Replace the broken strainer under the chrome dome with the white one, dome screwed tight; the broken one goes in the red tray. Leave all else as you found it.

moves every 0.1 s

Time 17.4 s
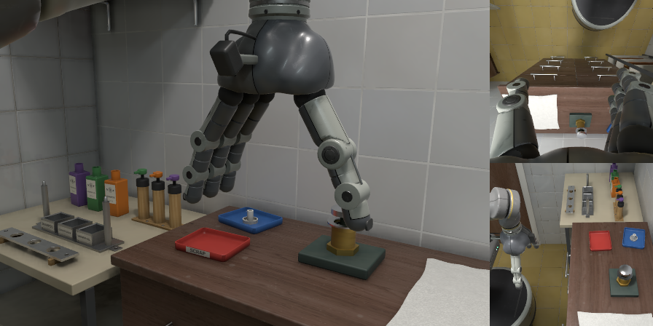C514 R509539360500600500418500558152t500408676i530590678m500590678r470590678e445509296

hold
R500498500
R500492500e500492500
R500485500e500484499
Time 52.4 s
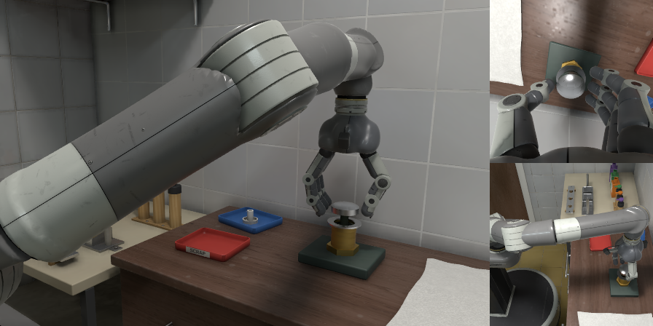C514 R549569451500600500411500545062t500456676i530541678m500542678r470541678e503509364

R500500500500548500500e501501500
R500499500500548500500
R499500500500548500500e501501500
R499499500500549500500
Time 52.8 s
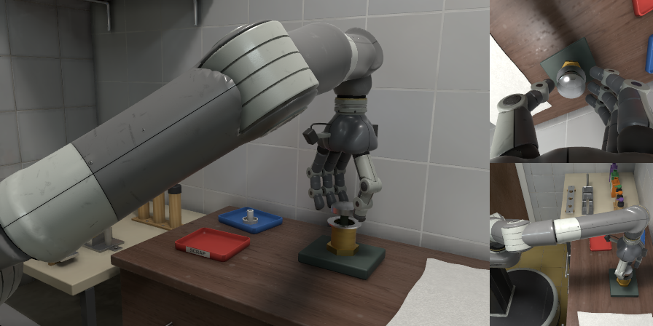C514 R549569451500600500465500594062t500456676i530541678m500542678r470541678e504510364

R500500500500549500500e501501500
R500499500500548500500
R500500500500548500500e501502499
R500500499500548500500
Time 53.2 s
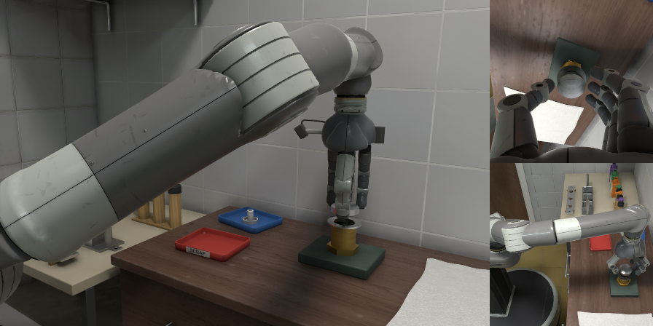C514 R549569451500600500538500592062t500456676i530541678m500542678r470541678e504510364

R500500499500548500500
R500499500500548500500e501502499
R500499500501548500500
R501500500501549500500
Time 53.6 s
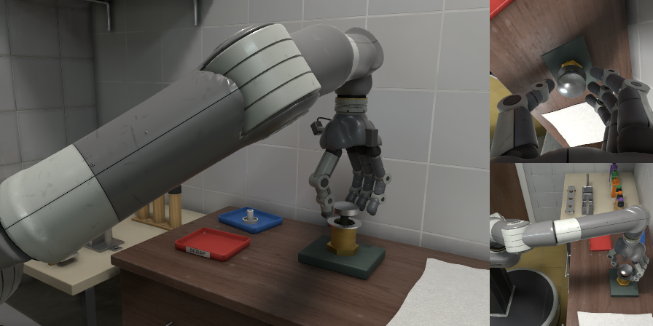C514 R549569451500600500591500542062t500456676i530541678m500542678r470541678e504510363

R499499500500549500500e500501500
R499499501500548500500
R500500500500548500500e501502500
R500499500500548500500
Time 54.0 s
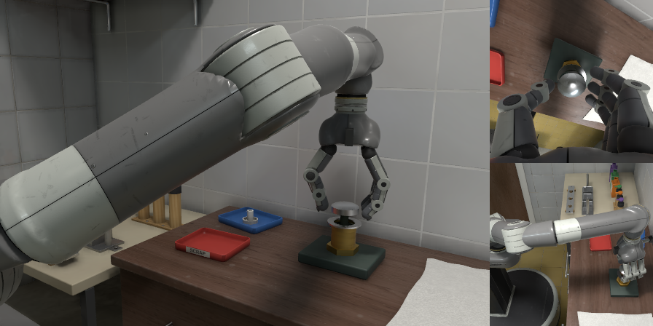C514 R549568451500600500595500469062t500456676i530541678m500542678r470541678e504511364

R500500500500548500500e501502500
R500499500500548500500
R500499500500549500500t500501500i500499500r500499500e502503499
R500499500500549500500t500510500i500491500m500491500r500491500
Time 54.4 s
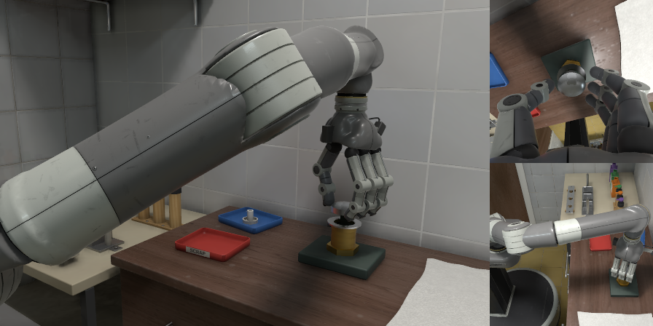C514 R549568451500600500548500412062t500457676i530541678m500542678r470541678e505511364

R500500500500548500500t500512500i500488500m500488501r500488500
R500500500500542500500t500513499i500488500m500488500r500488500e501502499
R500500500500524500500t500500499i500488500m500498500r500488500
Ri500488500m500501499r500488500
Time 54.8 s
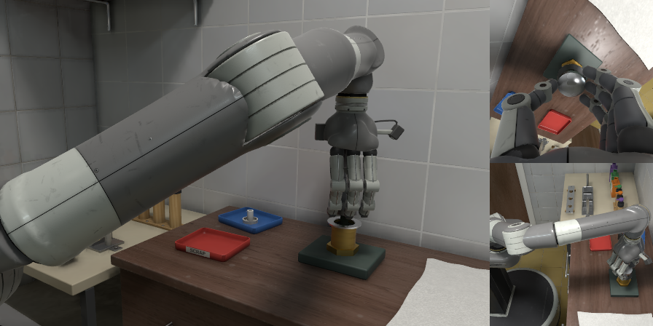C514 R549568451500600500501500400050t500462676i530527678m500536679r470527678e505512364

Ri500488500r500488500
R500500500500493500500t500502500i500496500m500498500r500496500
R500500500500475500500t500506499i500501499m500496499r500502499
R499500500500459500500t500510498i500501498m500494499r500502499e499498500
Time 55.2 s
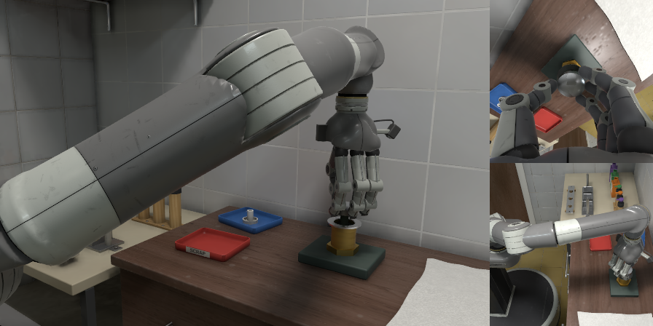C514 R549568451500600500526500404050t500462676i530521678m500536678r470521678e505511364

R499499500500452500500t500511498i500499498r500500499
R500499500500451500500i500497499m500494499e499499499
R500499499500452500500m500493499
R500499499500452500500t500510498i500496499m500491498r500498499e499499499
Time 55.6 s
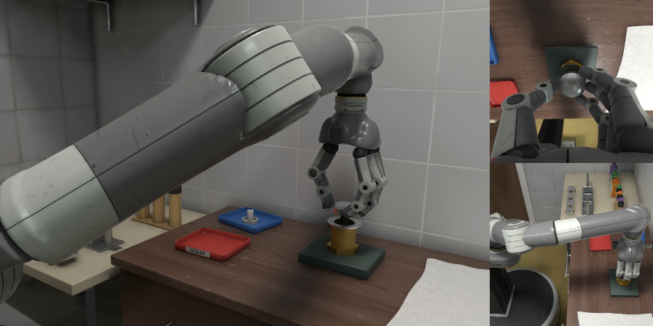C514 R549568451500600500585500447049t500464676i530521677m500536678r470521677e504511364

R500499499500452500500i500497499
R500499499500452500500
R500499500500452500500e500500499
R500499500500452500500
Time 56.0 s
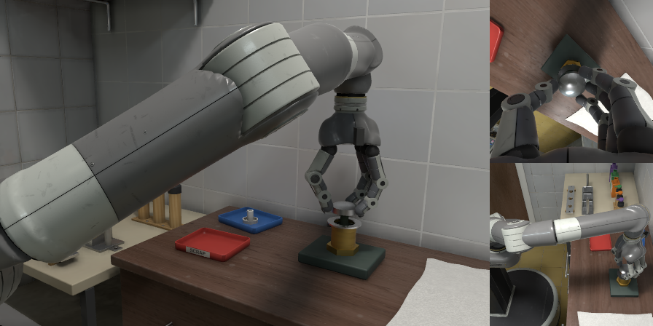C514 R549568451500600500598500519049t500464676i530521677m500536678r470520677e504510364

R500500500500452500500
R500499500500452500500e500500500
R500499500500452501500
R500500500500452501500
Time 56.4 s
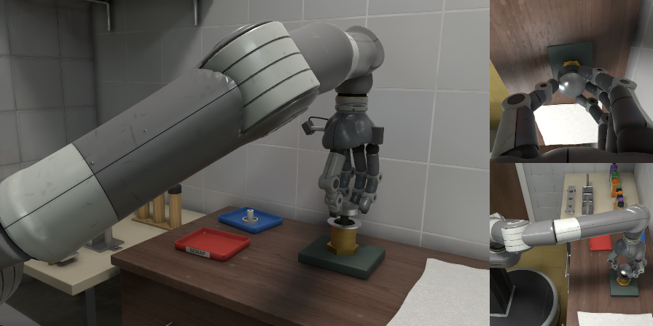C514 R549568451500600500560500580049t500464676i530521677m500536678r470520677e504510364

R500499500500452500500e500500500
R500500500500452500500
R500500500500452500500
R499499501500452500500e499500500
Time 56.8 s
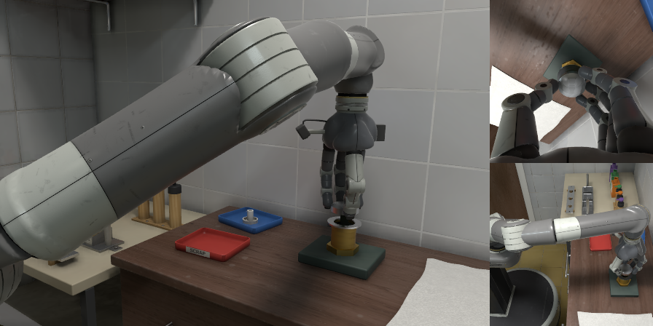C514 R549568451500600500490500600049t500464676i530521677m500536678r470520677e503509364

R499499500500452500500
R499500500500452500500e500501500
R499499501500451500500
R499500500500452500500
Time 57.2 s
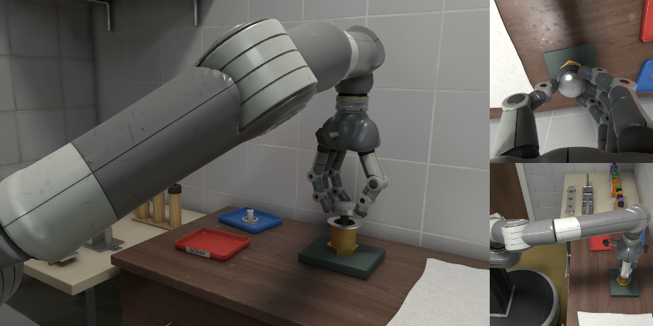C514 R549568451500600500425500566049t500464676i530521677m500536678r470520677e503509364

R499499500500452500500e500500500
R499499500500452500500i500499500
R499499500500452500500
R498498500500453500500e500499500
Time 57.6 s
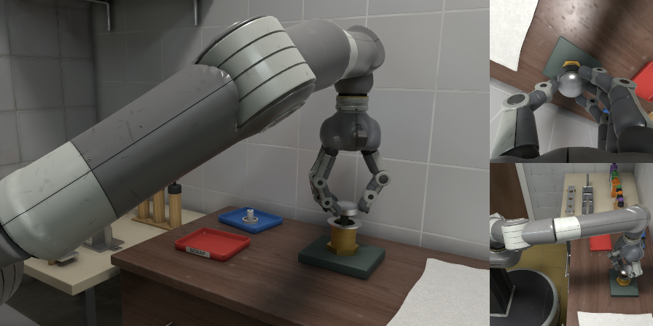C514 R549568451500600500400500498049t500464676i530521677m500536678r470520677e503509364

R498497500500466500500
R499495499500485500500
R499493499
R499492500
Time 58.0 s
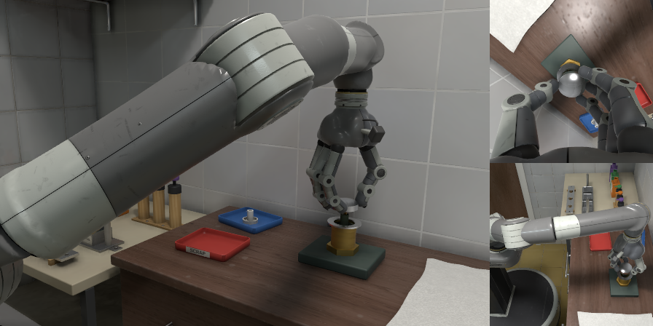C514 R549566451500600500403500476049t500464676i530521677m500536678r470520677e502508364

R500494500
hold
R500499500
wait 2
R496493498
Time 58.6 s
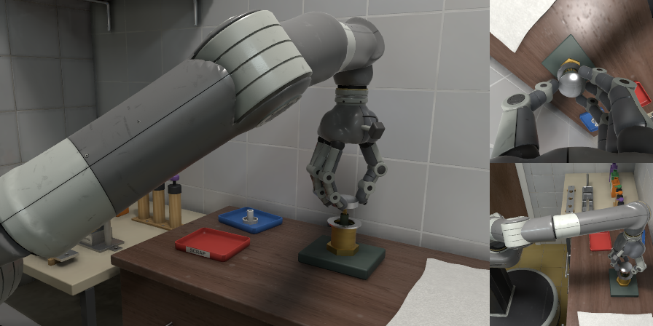C514 R549565451500600500403500476049t500465676i530521677m500536678r470520677e502507365

R491482495
R477481489500501500500e492487483
R461491482500503500500e492486467
R453500478500503500500e491487460
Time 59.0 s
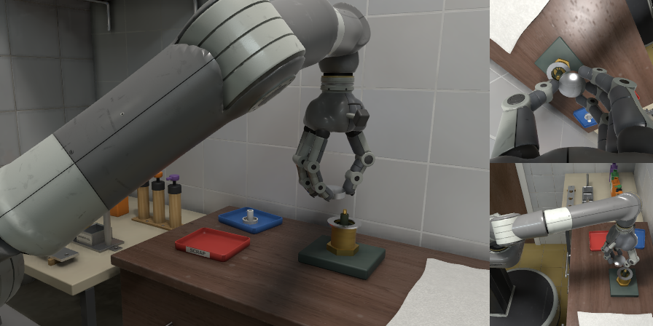C514 R539559446500600500402500478049t500465676i530521677m500536678r470520677e499502356

R451504477500503500500e491489461
R453513478499503501500e494495465
R457523480e498502469
R465535484500502502500e504510475
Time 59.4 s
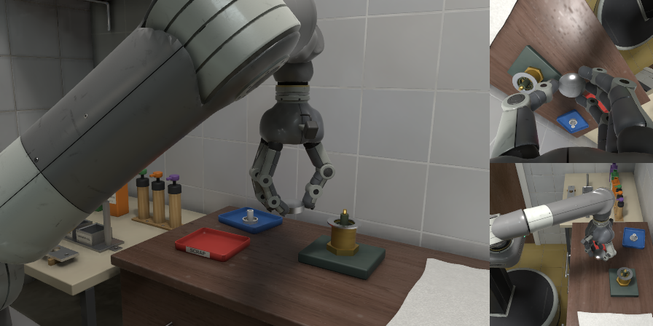C514 R518565437501600500402501482049t500465676i530521677m500536678r470520677e496499340

R475544489e510517483
R486546493e513520490
R494542497e513519496
R497534499e511516499
